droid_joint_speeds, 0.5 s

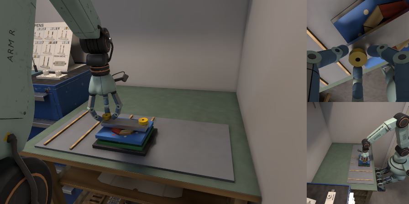R joints -11 9 112 -2 48 165, 400 83 104, 1 1 -100, -89 -46 -1, 37, tips 0 -26 146, 22 14 146, -24 13 147. Torso joints 190. Base. Camera -138 -256 417, 87 27 -41, 28 -96 -4

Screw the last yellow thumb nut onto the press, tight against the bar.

[-0.02, 0.02, -0.01, -0.03, 0.04, -2.03, 0.74, 0.000, 0.000, 0.000, 0.001, 0.001, 0.002, 0.002, 0.000, 0.000, 0.000, 0.000, 0.000, 0.000]
